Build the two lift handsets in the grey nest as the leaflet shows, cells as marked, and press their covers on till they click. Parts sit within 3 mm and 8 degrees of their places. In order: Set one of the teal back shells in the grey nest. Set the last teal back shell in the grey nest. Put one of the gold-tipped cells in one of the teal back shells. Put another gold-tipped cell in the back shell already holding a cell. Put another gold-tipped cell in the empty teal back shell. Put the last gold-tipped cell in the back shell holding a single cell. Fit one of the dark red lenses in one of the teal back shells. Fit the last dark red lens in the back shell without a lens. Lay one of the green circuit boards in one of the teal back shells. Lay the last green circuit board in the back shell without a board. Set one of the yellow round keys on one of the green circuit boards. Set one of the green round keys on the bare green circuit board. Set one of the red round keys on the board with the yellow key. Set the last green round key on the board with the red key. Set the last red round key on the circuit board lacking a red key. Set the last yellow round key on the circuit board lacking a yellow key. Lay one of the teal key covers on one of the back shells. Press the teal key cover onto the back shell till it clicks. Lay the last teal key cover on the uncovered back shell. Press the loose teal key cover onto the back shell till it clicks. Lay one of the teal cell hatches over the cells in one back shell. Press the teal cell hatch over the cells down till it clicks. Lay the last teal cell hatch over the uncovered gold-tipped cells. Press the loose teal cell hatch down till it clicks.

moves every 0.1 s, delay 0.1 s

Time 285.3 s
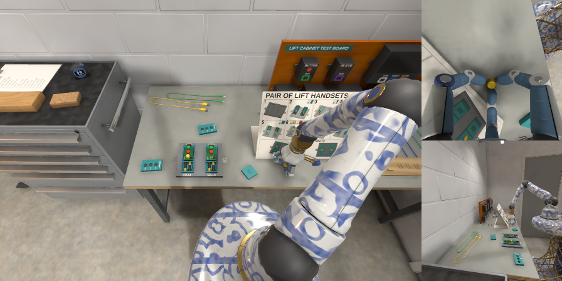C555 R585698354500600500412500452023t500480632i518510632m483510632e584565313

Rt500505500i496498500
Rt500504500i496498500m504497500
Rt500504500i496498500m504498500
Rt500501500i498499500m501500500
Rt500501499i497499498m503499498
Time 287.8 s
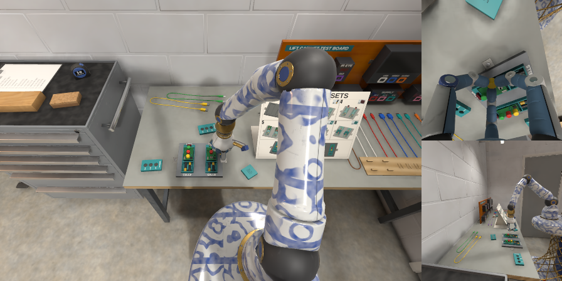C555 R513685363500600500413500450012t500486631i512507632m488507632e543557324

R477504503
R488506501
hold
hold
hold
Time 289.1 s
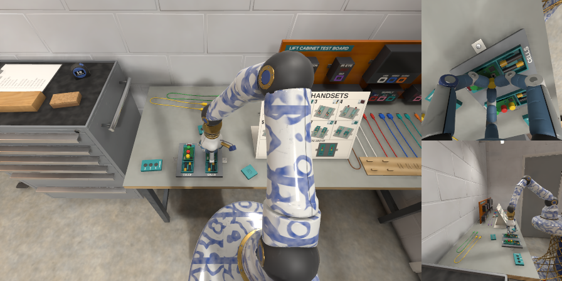C555 R504687364500600500414500449012t500486631i512507632m488507632e536560327

R500501497501500502500
R500502497501500502500
R500503498
R500504500500500501500
R500504500
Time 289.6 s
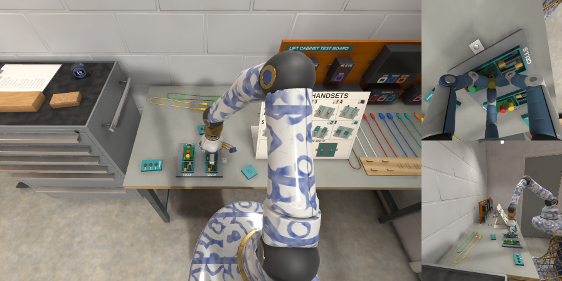C555 R504688364498600501414499449012t500486631i512507632m488507632e537560327

R500504500
R500504500
R500503500
R500503499t500502500m504497497
R500503499
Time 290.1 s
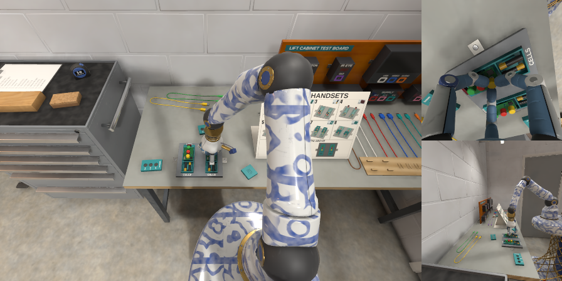C555 R504690364497600501414498449012t500486631i512507632m488507632e536561328

R500503500
R500502500
R500502500
hold
R500501500
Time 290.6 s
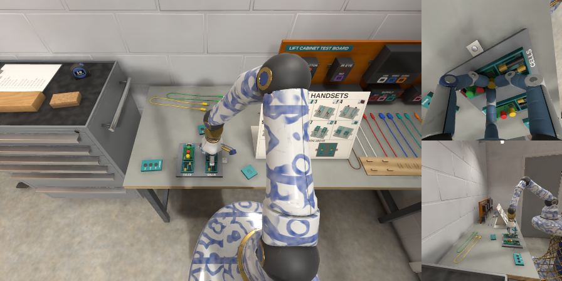C555 R504692364497600501414498449012t500486632i512507632m487506632e536562328

hold
R500500500
hold
hold
hold
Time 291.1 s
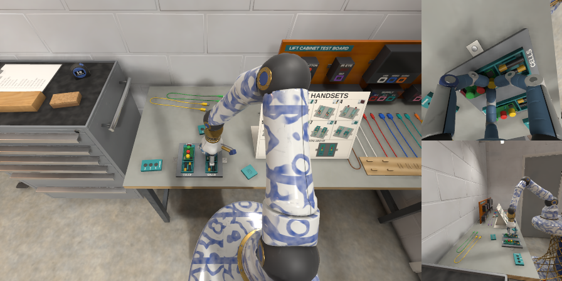C555 R504692364497600501414498449011t500486632i512507632m488506632e536562328

hold
hold
hold
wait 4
Rt500503498i497497498m504498498
Rt500502499i498498499m502499499
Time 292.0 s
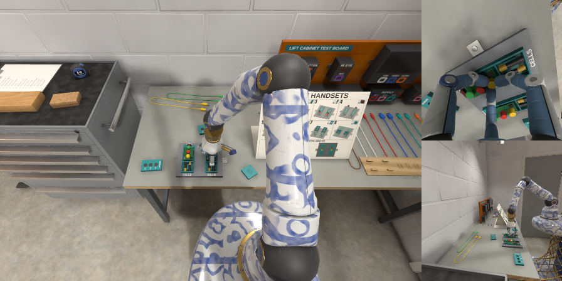C555 R504692364497600501414498449011t500486632i512507632m488506632e536562328

Rt500501500i499500500m501500500
R500499500t500499500i500501500m499500500
Rt500498500i501501499m499501499
Rt500497500i502501499m498501499
hold
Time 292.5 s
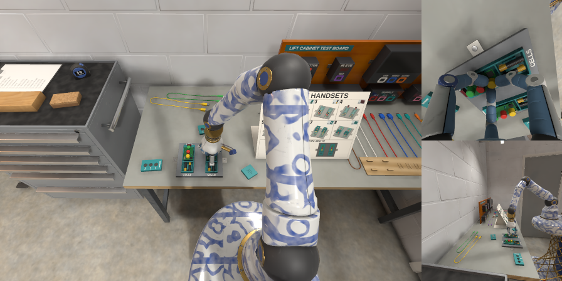C555 R504692364497600501414498449015t500484632i513508632m486507632e536562328

Rt500498500
Ri501501501m499501501
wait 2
R500497500
R500493500
R500489500499500499500
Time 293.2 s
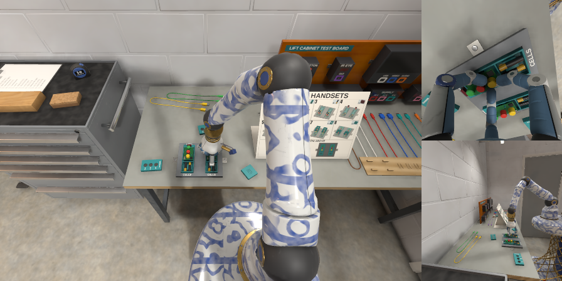C555 R504691364497600501414498449019t500482632i515509632m485508632e536562328

R500484500499500498500
R501483500499500498500
R501487500
R500492500
hold
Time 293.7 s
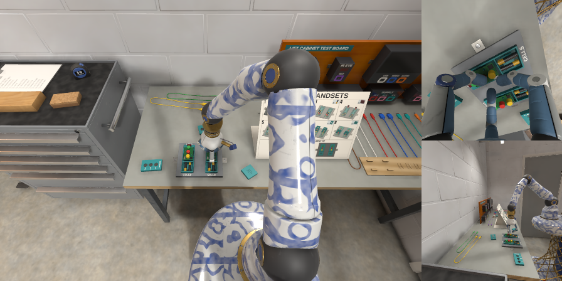C555 R504684364500600500414500449019t500482632i515509632m485508632e537558325

hold
R500500500
hold
Rt500498502i502501502m498502502
Rt500486510i513507510m488508510
Rt500466516i532519517m468519517
Rt500449513i545526513m456526513
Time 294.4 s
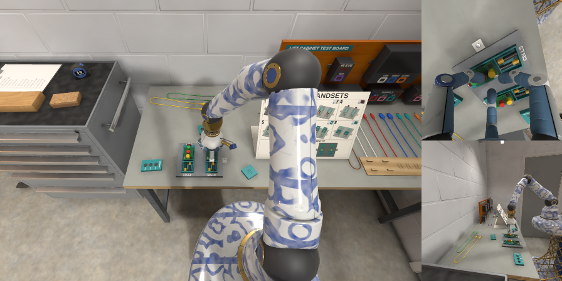C555 R504683364500600500414500449027t500478636i519511636m481511636e537558324

Rt500456505i541524504m459524504
Rt500470497i527515497m473515497
Rt500486497m487507497
Rt500494498
hold
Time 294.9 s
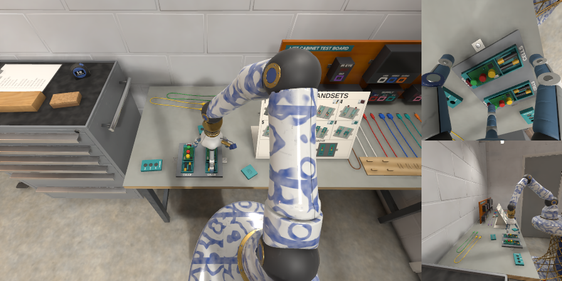C555 R504683364500600500414500449142t500419647i570540647m430540647e537558324

R498499500500501500500t500510500i496498500m505498500
R493498499500502500500t500514500i491495500m510495500
R483497497500505500500i490495500m510495500
R471498495500509499500t500507499i491495499m509495499
R462499494500514499500t500505500i491495500m509494500
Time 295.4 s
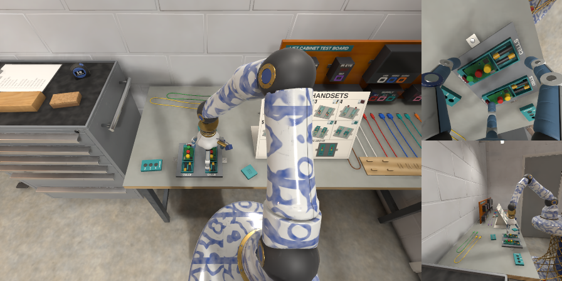C555 R498682363500600500411500454123t500432647i561535647m439535647e535557324

R457500493499518500500t500504500i491494500m509494500
R456500493499520500500t500505500i490494500m510494500
R455500493500522500500t500506500i490494500m510494500
R454500492500524500500t500507500i496498500m504498500
R455500493500525500500t500508500i496498500m504498500
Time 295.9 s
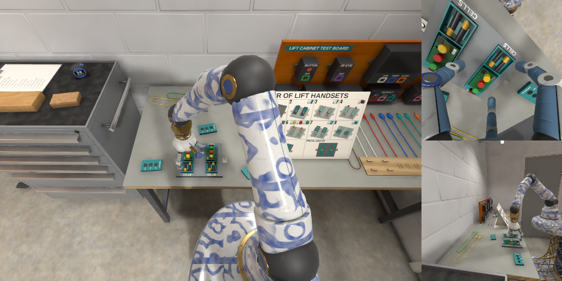C555 R475682359501600500401501489095t500440647i547527647m454527647e518560323

R456500493500524500500t500502500i499500500m501500500
R455500493500523501500i493496499m507496499
R454500493500522500500i499499500m501499500
R455501493500520500500t500504500
R459505493500516500500t500502500i499500500m499500500
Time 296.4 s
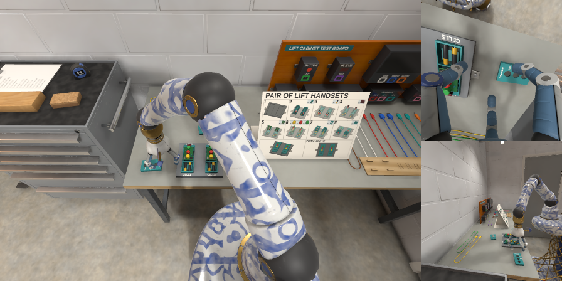C555 R451682356501600499405501531087t500444647i543525647m457524647e501566320

R467511495500511501500t500505500i494497500m505497500
R478515497501506501500t500503500i501501500m499501500
R490514499501503501500t500502500
R498510499m497502500
hold
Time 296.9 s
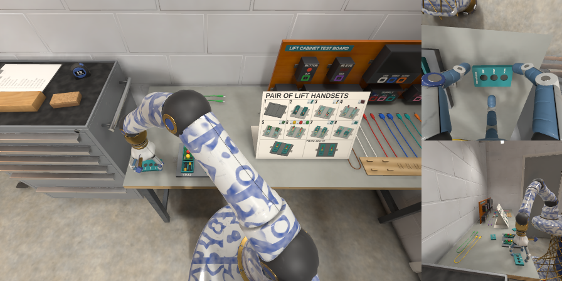C555 R438688354500600500411500545084t500449647i543525647m457525647e490574318

hold
R500500500
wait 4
R499502500
R499505501
R499509501
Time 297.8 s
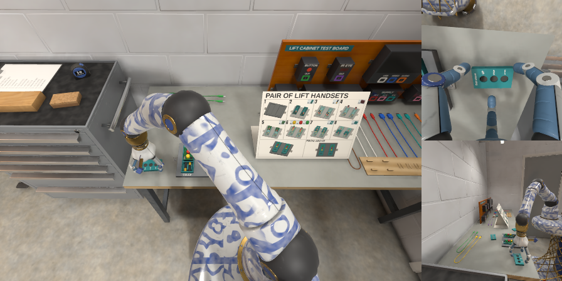C555 R438690354500600500411500545086t500449647i544526647m456525647e490575318

R499511501500499500500
R499510501
R500507500t500503500i498499500m502499500
Rt500508500i493496500m507496500
Rt500512500i490494500m510494500
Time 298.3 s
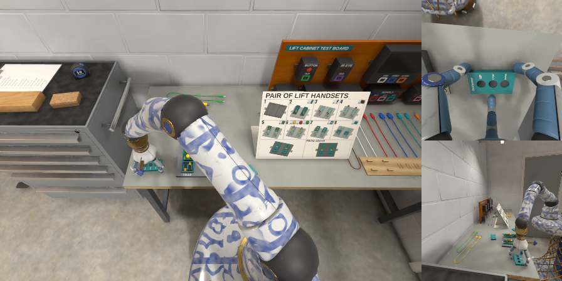C555 R437694355500600500410500544085t500449647i544526647m456525647e488579319

Rt500512500i490494500m510494500
Rt500502499i497498499m503498499
Rt500503499i495498499m507495498
Rt500506498i491497498m512492497
hold
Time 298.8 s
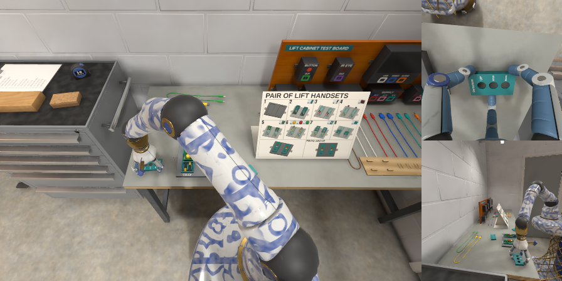C555 R437695355500600500410500544068t500458647i536520646m462522647e488579319

Rt500510498i489496498m514491497
R500494500i490497498m515491497
R501486500t500508499i490498498m514492497
R507474502500496500500i490499498
R515468505500490500500t500506499
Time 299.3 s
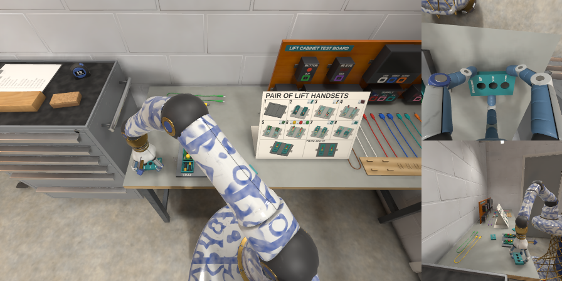C555 R438692355500600500410500544064t500462646i534518646m462522646e489577319

R527474511500478500500i490500498m513491497
R537487515500466499500
R539495515500460499500
R536498513500458500500i490501498
R534500512499458500500
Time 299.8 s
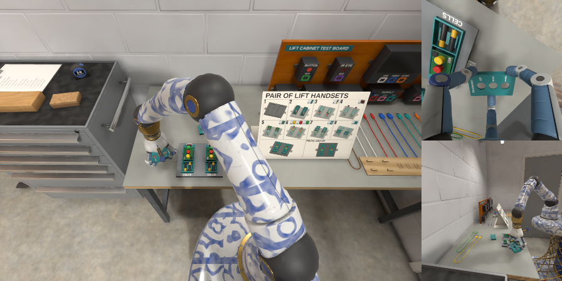C555 R452682360500600500400500500064t500462646i533518646m462521646e503568322

R533500513499459500500
R535499514500459500500i492495498m515492497
R536499514500460500500
R534501513500466500500
R531503512500473500500
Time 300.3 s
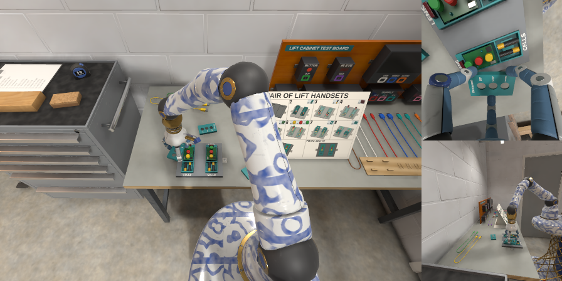C555 R471682367501600499428500431063t500462646i533517646m462522646e520567329

R521505508500484500500t500507498i491499498
R511507504500493499500
R503505501
R501502500
R501500500500500500500t500506499i491500499m513490497
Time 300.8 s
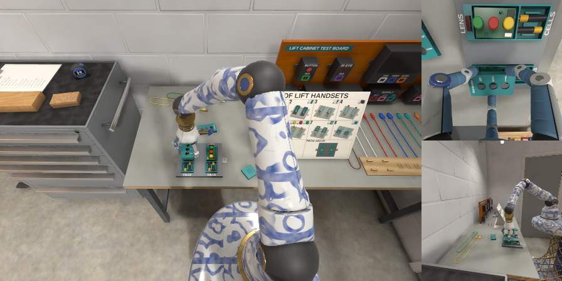C555 R481684370502600499449500414062t500463646i533516645m462522646e527568331

hold
hold
Ri491501498
hold
hold
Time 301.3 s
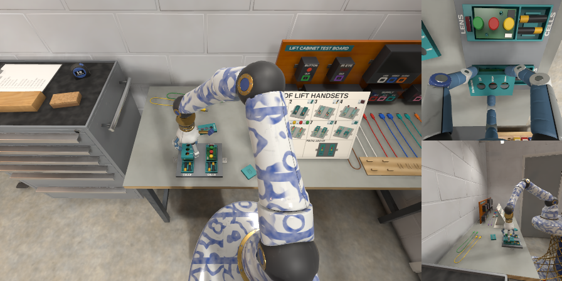C555 R481684370502600499449500414062t500462646i532517646m461521647e527568332

R500500499500500501500
R501502499501501502500
R501504500501502502500i493497498m515493497
R501505500
R500505500
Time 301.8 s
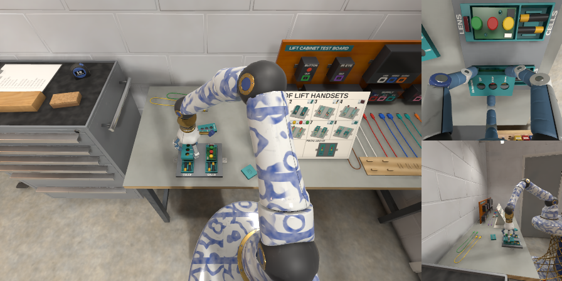C555 R481685370500600500448500415062t500463646i532517645m461521647e527568332

R500504500
R500504500i492499499m514491497
R500505500
R500505500i491500499m514490497
R500503499
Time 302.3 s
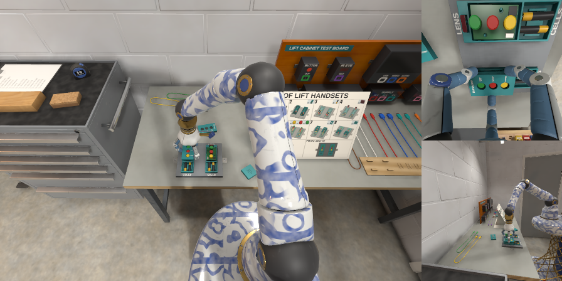C555 R481688370500600500448500415062t500463646i532516646m462522647e527570333

R500502499
R500502500
R500502500
hold
R500500500
hold
Ri491501498m514490497
hold
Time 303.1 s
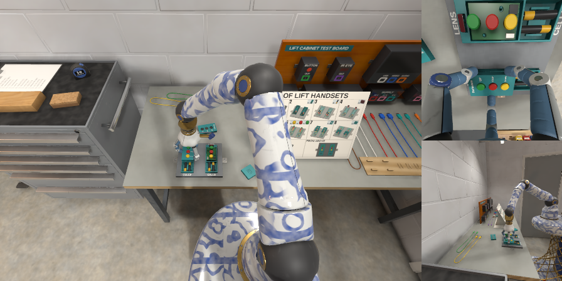C555 R481689370500600500448500415061t500463646i532516646m461521647e527570333

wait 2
Rt500503499i496500499m507495499
R500499500t500501500i500499500m501500500
Rt500499500i501500500m499500500
Rt500498500i501501500m499501500
Rt500498500i502502500m499501500
Rt500497500i502502500m498501500
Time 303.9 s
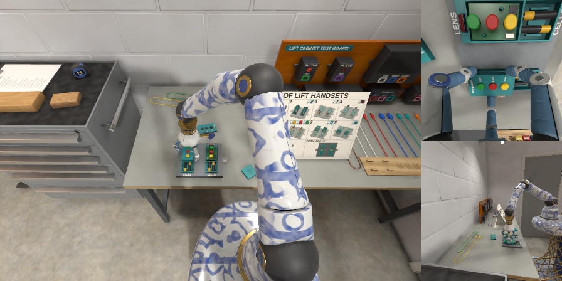C555 R481689370500600500448500415066t500461646i533517646m459523647e527570333

Rt500490500i510507500m494504500
Ri509507501m495503500
Ri506505501m498502500
Rt500498500m502500499
Rm503499500
R500499500
hold
